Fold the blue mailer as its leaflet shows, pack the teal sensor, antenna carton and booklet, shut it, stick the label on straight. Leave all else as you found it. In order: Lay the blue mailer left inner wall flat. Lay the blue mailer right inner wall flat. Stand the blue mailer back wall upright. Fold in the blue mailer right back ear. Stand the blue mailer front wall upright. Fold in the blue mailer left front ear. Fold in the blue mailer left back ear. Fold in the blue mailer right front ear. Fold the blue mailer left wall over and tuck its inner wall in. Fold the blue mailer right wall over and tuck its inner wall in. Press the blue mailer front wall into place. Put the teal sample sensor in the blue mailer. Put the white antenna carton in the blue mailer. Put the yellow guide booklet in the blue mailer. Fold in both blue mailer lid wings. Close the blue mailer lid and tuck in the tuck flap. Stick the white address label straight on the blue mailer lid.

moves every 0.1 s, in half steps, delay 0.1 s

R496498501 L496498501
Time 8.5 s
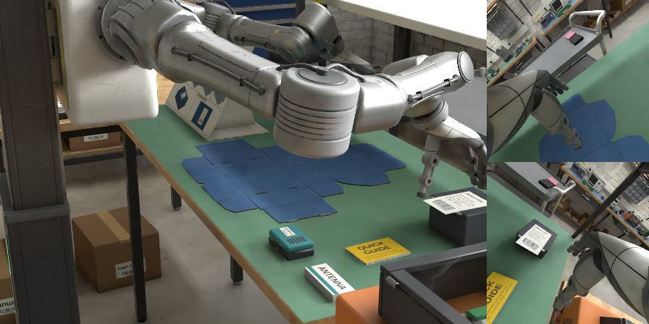C520 R591633572500600500594500533104t509490633i525612635m507613635r489613631e520572489 L567631695500600500406500467104t509510633i525388635m506387635r489387631e477588747

B497502500
L498498501 B491508501
B481517502
B472525504
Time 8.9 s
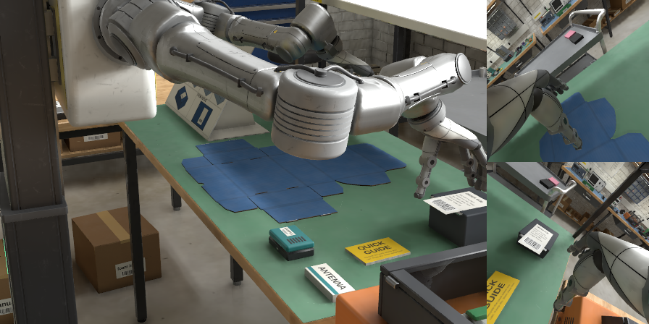C520 R587634573499600500594501533104t509490633i525612635m507613635r489613631e516572491 L563632697499600500406499467104t509510633i525388635m506387635r489387631e472588749

B463532505
B457538505
B453542505
B450544506
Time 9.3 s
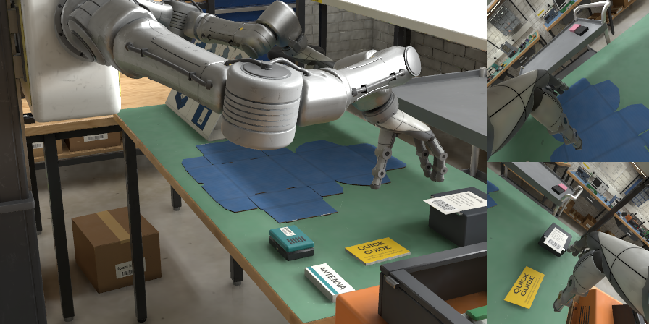C520 R566632585500600500594500535104t509490633i525612635m507613635r489613631e497572501 L540631708500600500406500465104t509510633i525388635m506387635r489387631e449588759

B449545506
B452543506
B456540505
B461534505
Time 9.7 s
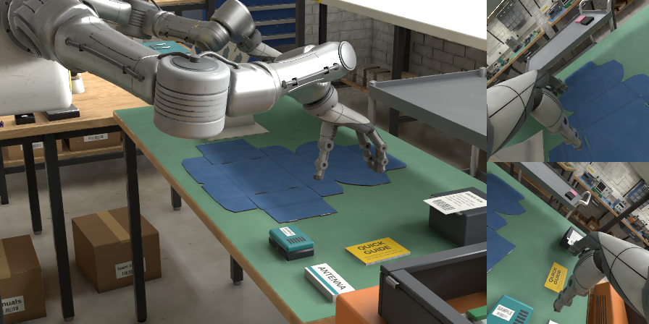C520 R544632596500600500593500536104t509490633i525612635m507613635r489613631e479572510 L516631719500600500407500464104t509510633i525388635m506387635r489387631e428588766

B468528504
B477520503
R503500497 B487512501
hold
